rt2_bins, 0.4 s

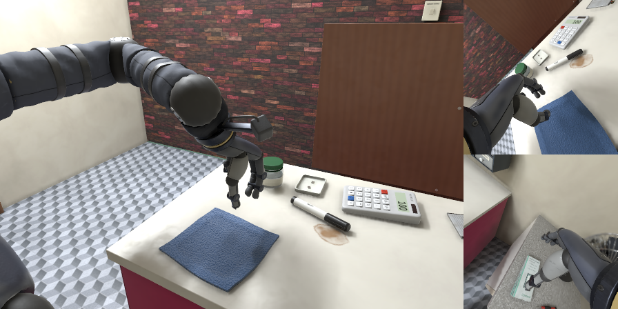R 562 78 239, 0 0 -100, 100 0 0, 96, tips 15 -12 123, 21 106 124, 4 106 125, -13 107 122, -28 104 102. L 413 518 63, 0 -5 -100, -13 -99 5, 36, tips 15 -22 124, 24 -72 125, 7 -73 125, -10 -40 66, -21 -39 60. Camera 654 75 376, -47 78 -41, 86 51 -2

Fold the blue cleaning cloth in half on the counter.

0 128 128 128 128 128 128 0 128 128 128 128 128 128 128 128 128 128 128 128 128 128 128 127 127 117 128 128 128 161 128 128 128 128 128 128 128 128 128 128 128 128 128 128 128
